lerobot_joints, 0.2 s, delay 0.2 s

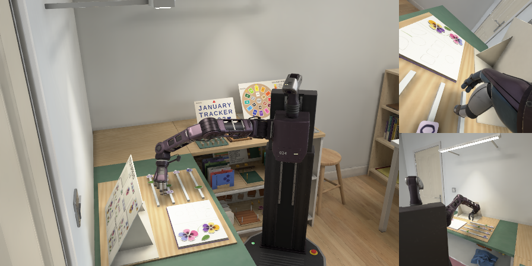R joints 112 37 120 71 -89 -71 -120, 394 -575 872, -2 -2 -100, 98 19 -2, 37, tips 13 15 104, 20 64 106, 5 64 106, -8 34 55, -18 33 50. Torso joints 593. Base. Camera 1830 17 1819, -89 -25 -39, -26 97 -3
{"j1.pos": 112.1, "j2.pos": 37.3, "j3.pos": 120.3, "j4.pos": 70.6, "j5.pos": -88.8, "j6.pos": -71.0, "j7.pos": -120.0, "grip.pos": 45, "thumb_x.pos": 12.5, "thumb_y.pos": 14.7, "thumb_z.pos": 104.4, "index_x.pos": 20.0, "index_y.pos": 63.9, "index_z.pos": 105.7, "middle_x.pos": 5.2, "middle_y.pos": 63.9, "middle_z.pos": 105.6, "ring_x.pos": -8.1, "ring_y.pos": 33.6, "ring_z.pos": 55.1, "little_x.pos": -18.3, "little_y.pos": 33.3, "little_z.pos": 49.8, "t1.pos": 592.7, "forward.pos": 0.0, "left.pos": 0.0, "turn_left.pos": 0.0}

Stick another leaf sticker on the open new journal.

{"j1.pos": 115.1, "j2.pos": 54.8, "j3.pos": 117.5, "j4.pos": 59.7, "j5.pos": -92.0, "j6.pos": -70.3, "j7.pos": -112.4, "grip.pos": 46, "thumb_x.pos": 12.6, "thumb_y.pos": 14.5, "thumb_z.pos": 104.4, "index_x.pos": 20.0, "index_y.pos": 64.0, "index_z.pos": 105.7, "middle_x.pos": 5.2, "middle_y.pos": 63.9, "middle_z.pos": 105.6, "ring_x.pos": -8.2, "ring_y.pos": 33.7, "ring_z.pos": 54.3, "little_x.pos": -18.0, "little_y.pos": 33.3, "little_z.pos": 49.1, "t1.pos": 592.1, "forward.pos": -0.1, "left.pos": 0.1, "turn_left.pos": 0.0}
